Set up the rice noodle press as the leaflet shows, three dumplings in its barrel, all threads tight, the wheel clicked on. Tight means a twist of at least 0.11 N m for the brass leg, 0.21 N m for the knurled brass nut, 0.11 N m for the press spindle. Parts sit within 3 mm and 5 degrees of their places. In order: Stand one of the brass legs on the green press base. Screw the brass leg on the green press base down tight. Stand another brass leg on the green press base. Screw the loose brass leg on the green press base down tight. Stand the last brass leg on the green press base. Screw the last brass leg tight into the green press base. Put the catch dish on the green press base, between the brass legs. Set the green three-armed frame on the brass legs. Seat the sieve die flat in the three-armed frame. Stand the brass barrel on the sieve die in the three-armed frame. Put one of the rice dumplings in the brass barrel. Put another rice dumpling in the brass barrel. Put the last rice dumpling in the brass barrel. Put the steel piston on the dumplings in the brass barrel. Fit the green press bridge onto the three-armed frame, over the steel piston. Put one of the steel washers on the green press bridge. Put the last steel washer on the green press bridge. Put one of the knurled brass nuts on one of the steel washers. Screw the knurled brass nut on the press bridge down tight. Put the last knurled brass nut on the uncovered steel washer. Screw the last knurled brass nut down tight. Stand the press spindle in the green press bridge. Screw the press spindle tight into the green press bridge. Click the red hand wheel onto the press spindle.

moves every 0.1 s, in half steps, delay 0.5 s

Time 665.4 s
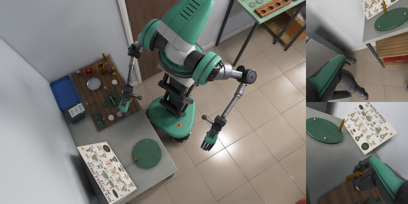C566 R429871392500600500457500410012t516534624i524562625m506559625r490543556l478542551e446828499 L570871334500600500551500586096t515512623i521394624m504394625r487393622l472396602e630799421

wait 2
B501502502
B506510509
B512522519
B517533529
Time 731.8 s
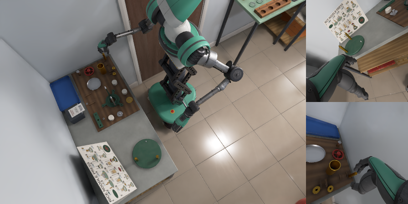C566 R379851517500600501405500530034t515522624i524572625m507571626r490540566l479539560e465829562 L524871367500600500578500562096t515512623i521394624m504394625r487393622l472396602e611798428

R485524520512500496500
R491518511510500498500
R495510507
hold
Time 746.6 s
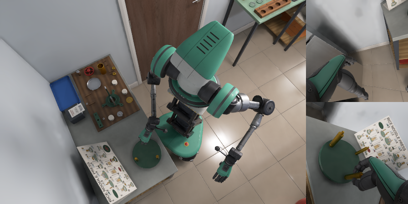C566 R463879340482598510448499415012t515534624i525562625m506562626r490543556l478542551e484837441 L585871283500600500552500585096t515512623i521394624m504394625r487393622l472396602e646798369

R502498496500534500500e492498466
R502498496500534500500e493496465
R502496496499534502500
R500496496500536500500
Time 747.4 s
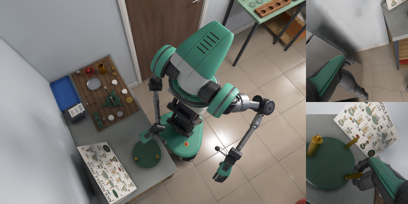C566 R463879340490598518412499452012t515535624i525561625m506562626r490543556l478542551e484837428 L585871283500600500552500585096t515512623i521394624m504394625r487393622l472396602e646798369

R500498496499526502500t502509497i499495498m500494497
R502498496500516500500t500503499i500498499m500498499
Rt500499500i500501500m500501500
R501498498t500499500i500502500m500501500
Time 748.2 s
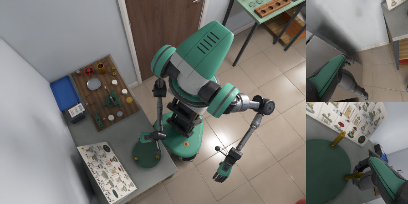C566 R463879339498598521400499493014t516534624i524563625m506563626r490543556l478542551e492836417 L585871283500600500552500585096t515512623i521394624m504394625r487393622l472396602e646798369

Rm500502500
Rt500498500r500498504l501498503
R500500500498500499500m500499500r500499503l500499503
R499500502487500499500r500498507l501498505
R500498504477500497500r500499504l500499503
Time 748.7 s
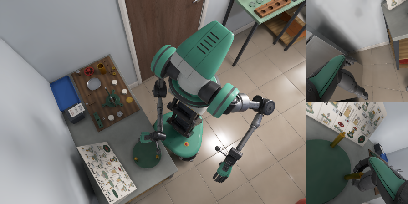C566 R464879339498598521400499493021t516531624i524566625m506566626r490543556l478542551e492836417 L585871283500600500552500585096t515512623i521394624m504394625r487393622l472396602e646798369

R500498506473500497500t500499500
R500500504475500498500r500500502l500500502
R501500503486500498500r500500502
hold
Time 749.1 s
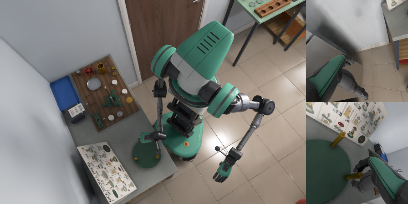C566 R464879339498598519400500493024t515528624i524566625m506568626r490542559l478541554e492836419 L585871283500600500552500585096t515512623i521394624m504394625r487393622l472396602e646798369

Rr500500502l500500502
Rm500499499
R498500499500492500500e479500509
R497500501498458499500r500499501l501499501e425494540
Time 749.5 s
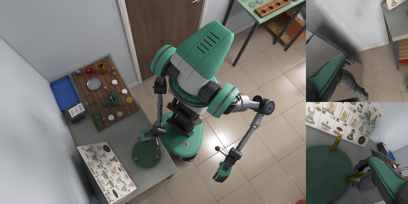C566 R464879339500600501400500493024t515528624i524566625m506567626r490541563l478540557e493838427 L585871283500600500552500585096t515512623i521394624m504394625r487393622l472396602e646798369

R497500503501420498500e397484570
R498502506501400498500
R498500504501396498500
R499500502499398497500e405454556
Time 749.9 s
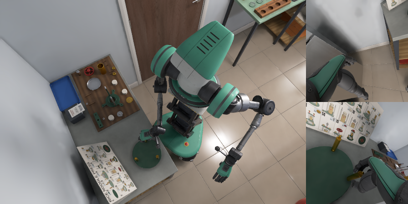C566 R464879339500600501400500493024t515527624i524566625m506567625r490541565l478540559e491838427 L585871283500600500552500585096t515512623i521394624m504394625r487393622l472396602e646798369

R498498499499398497500
R496496500499398497500
R493496501500398496500
R493498501500402496500
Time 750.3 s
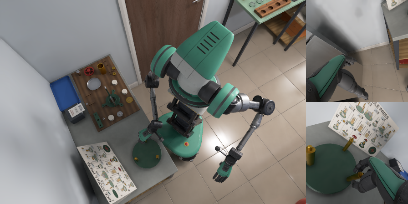C566 R463879339499600501422500438024t515527624i524566625m506566625r490540566l479539560e471833442 L585871283500600500552500585096t515512623i521394624m504394625r487393622l472396602e646798369

R492496499499406497500
R492496499499408497500e448450453
R494498498501408498500
R497498497501406498500
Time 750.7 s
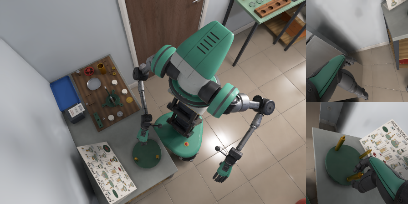C566 R464879339499600501488501401024t515527624i524566625m506566625r490540566l479539560e450820447 L585871283500600500552500585096t515512623i521394624m504394625r487393622l472396602e646798369

R501498498501400498500
R501498498501396498500i499500500
R501498498501396498500
R501498498501396498500
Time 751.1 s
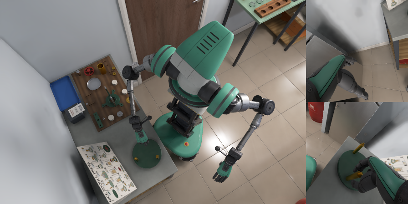C566 R463879340499600501556501417024t515527624i524566625m506566625r490540566l479539560e440810437 L585871283500600500552500585096t515512623i521394624m504394625r487393622l472396602e646799369

R501496498503396499500
R500496500503396499500e524468400
R498496499502396501500t500499500
R498496499502424501500t500505500i500495500m500496500
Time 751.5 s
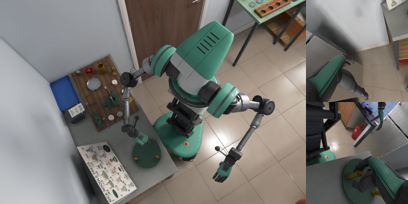C566 R463879340499600500597501477024t515527624i524567625m506566625r490540566l479539560e441809420 L585871283500600500552500585096t515512623i521394624m504394625r487393622l472396602e646799369

R500498500t500509500m500500501
R498500499502496501500i500495500m500501500
R498500499499506502500t500503501i500499500
R500500500499534502500t500498500i500499499m500498499
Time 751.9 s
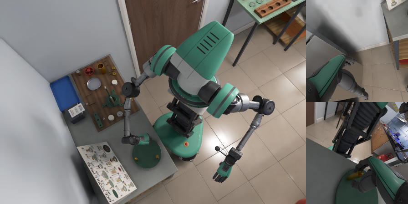C566 R463879340500600499585500552024t515527624i523567625m506567625r490540566l479539560e446804400 L585871283500600500552500585096t515512623i521394624m504394625r487393622l472396602e646798369

R500500500500576500500t500502499i500497499m500495499r500500499l500500499
R500500500500602500500t500507498i499495499m500494499r500500497l500500497e466516581
R498500499498608499500t501508497i499494498m500494498l501500497
R498500499496608498500t501508497i499494498m500494498r500500497
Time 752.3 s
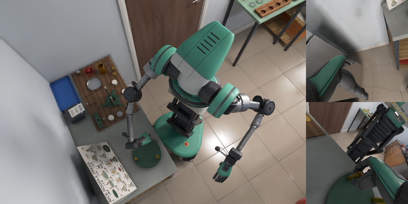C566 R463878339500600500572500570015t515535624i524563626m506567626r490540566l479539560e448803397 L585871283500600500552500585096t515512623i521394624m504394625r487393622l472396602e646798369

R497500497497610501500t500508497i499493498m500493498r500500497l501501497
R495500496497610501500t500510497m500493498r500500497e483500599
R495500496496608500500i498492498r500500497
R495500496497602501500r500500497l500500498e500502578
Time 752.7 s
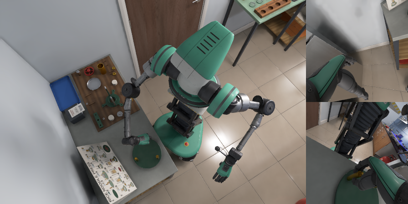C566 R463879340499600501598501519013t516536624i524562626m506566625r490540564l479539558e442807413 L585871283500600500552500585096t515512623i521394624m504394625r487393622l472396602e646798369

R495500496497594501500l500500498
R495500496497588501500i498493498m499495498r500501497l500500498
R497502497497588501500
R498502495498590504500
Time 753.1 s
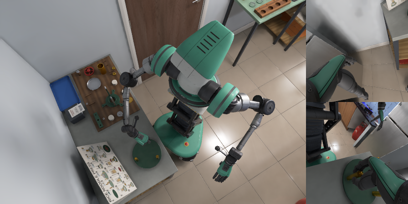C566 R463879340500600501581501442012t517537623i525562625m507565625r490540561l480540555e438808434 L585871283500600500552500585096t515512623i521394624m504394625r487393622l472396602e646798369

R496502494498594504500t498511496r499501499l500501499
R495502496498602504500
R495502496500608504500
R495502496500610504500t500513496i499495499m501497499r500502499l500501499
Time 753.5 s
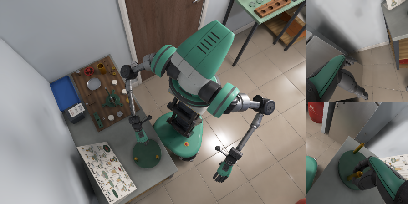C566 R464879340501600502525501403012t517536624i524561625m506563625r491540558l479540552e442812444 L585871283500600500552500585096t515512623i521394624m504394625r487393622l472396602e646798369

R494502498500610504500
R494500498500610504500e588542424
R494502498502610505500
R494500500503608503500
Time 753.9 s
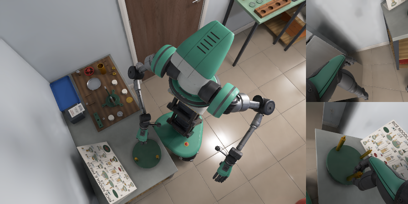C566 R464879340501600500453501412012t516535624i524560625m506563625r490541557l479541552e457825444 L585871283500600500552500585096t515512623i521394624m504394625r487393622l472396602e646798369

R496500500501578503500
R497500501501534503500
R497500503
hold
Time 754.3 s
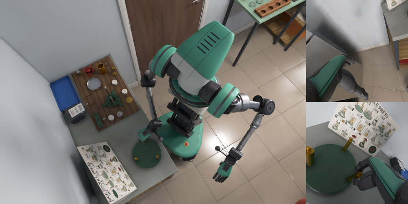C566 R463879339501600499403501474012t515534624i524559625m507563625r490543556l478541551e477835429 L585871283500600500552500585096t515512623i521394624m504394625r487393622l472396602e646798369

Rt502512496i499497499
Rt501505498i500499499m500499499
R495500502502496501500t499500500i500501500m500501500
R495502502502464501500t500499500
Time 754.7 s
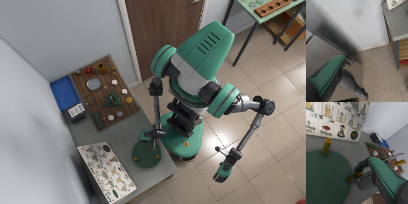C566 R463879339500600499402500519012t514534624i524559625m507563625r490543556l478541551e484836421 L585871283500600500552500585096t515512623i521394624m504394625r487393622l472396602e646798369

R497502503502422501500t500499500i500502500m500502500e440494566
R498502506503396499500t500499499i500503500m500503500
R498500506501390498500t499498499i500504500m500504500
R498500504501390498500m500502500e409458577
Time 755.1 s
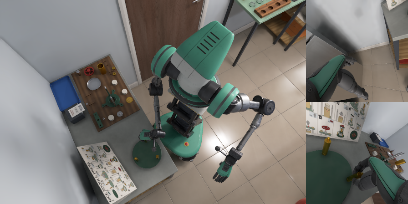C566 R463879339500600499402500519013t514534624i524560625m507564625r490543556l478541551e484836421 L585871283500600500552500585096t515512623i521394624m504394625r487393622l472396602e646798369

R499500502501390498500m500499500
R500500500501390498500
R500498500500390496500i500502500r500499504l500500502
R497496501500396496500t501499501l500499503
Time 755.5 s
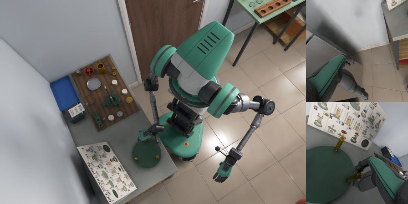C566 R462879339500600500408500461020t515529624i524562625m507566625r490543556l478541551e469833437 L585871283500600500552500585096t515512623i521394624m504394625r487393622l472396602e646798369

R495496502499404497500r500498507l501498506
R494498500499408497500l500499503
R494498498499412497500r500500503e457450458
R494498498499412497500r500500502l500500502
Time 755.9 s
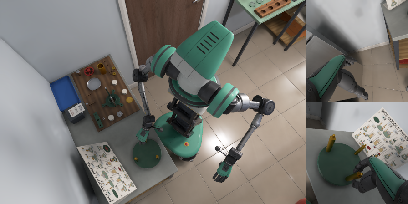C566 R463879339499600501466501406022t514529623i524564625m507566625r490543556l478541551e450820446 L585871283500600500552500585096t515512623i521394624m504394625r487393622l472396602e646798369

R496498498501404498500r500500502
R501500498501396498500m500501501
R503498499501390498500r500500502l500500502
R502498501501388498500i499498500
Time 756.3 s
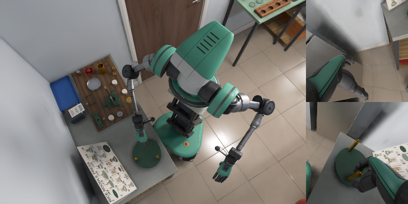C566 R463879340499600501537501407024t515528624i524566625m507566625r490541563l478540556e439808440 L585871283500600500552500585096t515512623i521394624m504394625r487393622l472396602e646798369

R501498498501388498500i499497500
R501498498503388499500l501499501
R500498500502388501500m500499499r500499500e530474397
R500498500502392501500t500502500
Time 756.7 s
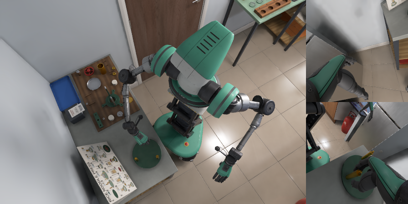C566 R462879339499600500589501455025t515528624i524568626m507566625r490541565l478540558e438807425 L585871283500600500552500585096t515512623i521394624m504394625r487393622l472396602e646798369

R498496499502428501500t500505500
Rt500505500
R499500502502498501500t500505500
R499500502500508500500t500505500m500499500
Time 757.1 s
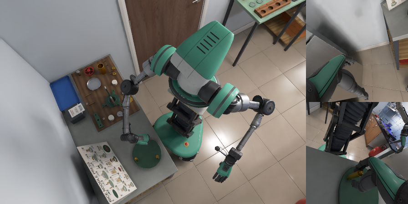C566 R463879339500600499593500536024t515528624i523566626m507567626r490541566l479539559e444804403 L585871283500600500552500585096t515512623i521394624m504394625r487393622l472396602e646798369

R500500500500542500500t500503499i500498499m500498499e484502528
R500500500500582500500t501506498i500495499m500496499r500501498l500501498
R499500502500604500500t501510496i500493498m499493498r500500497l500500497
R497500501498610499500t501510496i499493498l501500497e464512598
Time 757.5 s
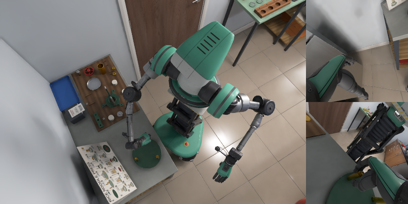C566 R463879339500600500571500570019t515532625i523565626m507567625r490540566l479539560e447802396 L585871283500600500552500585096t515512623i521394624m504394625r487393622l472396602e646799369

R498500499498610499500t501511496i499493498m499493498r500500497l501500497
R498500499497608501500t501510497m500494498r500500497
R497500497496606500500i498492498r500500497l500500498
R495500496496602500500r500500497l500500498
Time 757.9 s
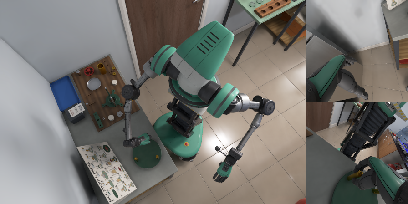C566 R463879339499600501593500536014t515536624i524564625m507567625r490540565l479539559e442805408 L585871283500600500552500585096t515512623i521394624m504394625r487393622l472396602e646798369

R495500496497596501500l500500498
R495500496497588501500r500501497l500501498
R498500495497584501500
R498500495497584501500
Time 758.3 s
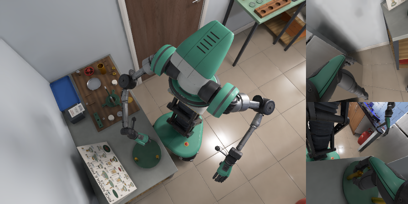C566 R463879340499600501590501457012t516537623i525564625m506565625r491540561l479539555e437806429 L585871283500600500552500585096t515512623i521394624m504394625r487393622l472396602e646798369

R498500495497586501500t499511496m500497499r499501498l500501499
R498502495498592504500
R498502495498600504500
R496502494498606504500
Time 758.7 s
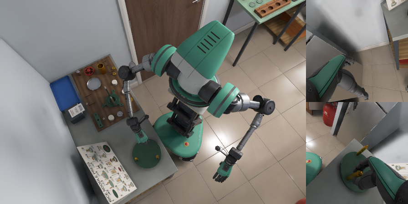C566 R463879340500600502541502409012t517536624i524564625m506563624r491540558l479540553e437806441 L585871283500600500552500585096t515512623i521394624m504394625r487393622l472396602e646798369

R495502496500610504500t500513496i499495499m500499500r500502499l500501499
R495502496500610504500
R495502496500610504500e584550429
R493502497500610504500
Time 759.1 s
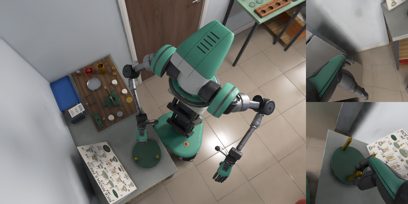C566 R463879340501600501475501403013t516535624i524562625m506563624r490541556l478541552e448818445 L585871283500600500552500585096t515512623i521394624m504394625r487393622l472396602e646798369

R492500499501610503500
R496500500503586503500t503513496
R496502500503542503500
Rt503514495
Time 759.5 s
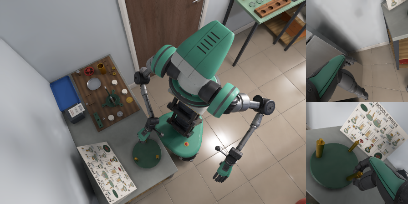C566 R463879340501600500413501452013t514534624i523561625m506563625r490543556l478542551e466831434 L585871283500600500552500585096t515512623i521394624m504394625r487393622l472396602e646798369

Rm500498499
hold
R495500502t502507498i500498499m500499499
R495500502502498501500t499500500i500499500m500500501
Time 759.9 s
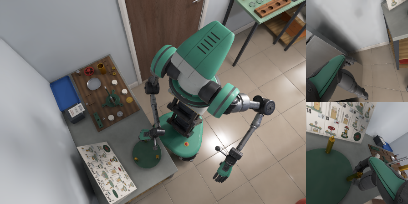C566 R463879339500600500402501518013t513534624i523561625m506563625r490543556l478542551e479835420 L585871283500600500552500585096t515512623i521394624m504394625r487393622l472396602e646798369

R495502502502472501500t500499500i500501500m500501500e473498523
R495502502500430500500t500499500i500502500m500502500
R497502503501400498500t500499500i500503500m500503500
R498500506501390498500t500499499i500504500m500504500e416466582
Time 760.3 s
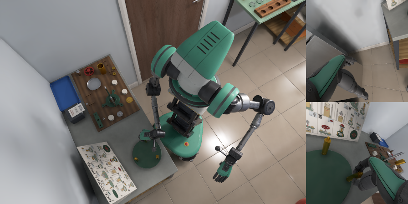C566 R463879339500600500402500519013t513534624i523561625m506563625r490543556l478542551e479835420 L585871283500600500552500585096t515512623i521394624m504394625r487393622l472396602e646798369

R498500504501390498500t499500499m500501500
R499500502501390498500m500499500
R499500502501390498500e415434549
R499498502499390497500
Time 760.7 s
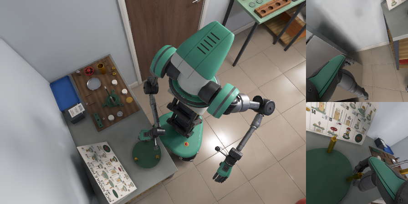C566 R463879339500600500401500485019t514530624i523562625m506564625r490543556l478542551e470833430 L585871283500600500552500585096t515512623i521394624m504394625r487393622l472396602e646799369

R497498501499394497500t501499500r500498504l500499503
R496496500499404497500m500501500
R494496500499412497500i500501500r500498507l501498506
R494498500499416497500t501499500l500499504
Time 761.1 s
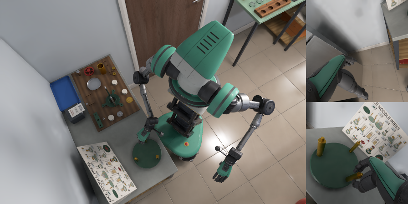C566 R463879339499600501444500417022t513529624i523565625m506566625r490543556l478542551e452821443 L585871283500600500552500585096t515512623i521394624m504394625r487393622l472396602e646798369

R494498500501416498500r500500503l500500503
R496498498501412498500r500500502l500500502
R499498497501404498500r500500502
R501500498501396498500t501500501i500498500r500500502e508500419
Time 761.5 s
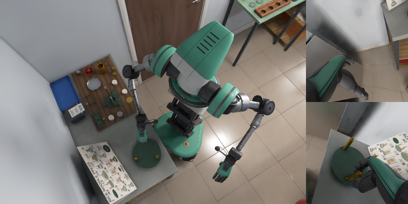C566 R463879340499600501517501401022t514528624i523565625m506566625r490541559l478541553e438808442 L585871283500600500552500585096t515512623i521394624m504394625r487393622l472396602e646799369

R501500498501392498500l501500501
R500498500503390499500i500497500
R500498500503390499500l501499501
R500498500503390499500e536484398
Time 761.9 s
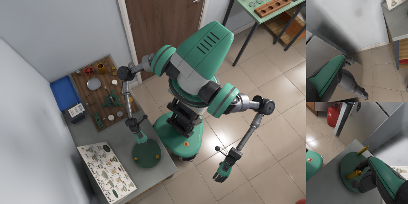C566 R462879340499600501573501432025t514528624i524568625m506566625r490541564l478540557e436804431 L585871283500600500552500585096t515512623i521394624m504394625r487393622l472396602e646799369

R500498500502388501500i500497499e536474402
R500496500502406501500t500505500i500498500m500501501r500499501
R498496499502450501500i500499500m500501500
R498498499502488501500t500505500i500501500
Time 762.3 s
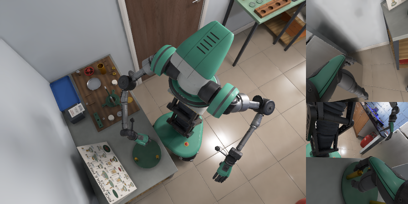C566 R462879339500600500600500506025t515528625i524567626m506567625r490541565l479540559e441804410 L585871283500600500552500585096t515512623i521394624m504394625r487393622l472396602e646799369

R499500502501506503500t500505500
R499500502500524500500t500503499i500497500m500497500
R500500500500562500500t500507497i499494499m500495499r500501498l500501498e475506544
R500502500500596500500t501511496i499492498m500492498r500500497l500500497
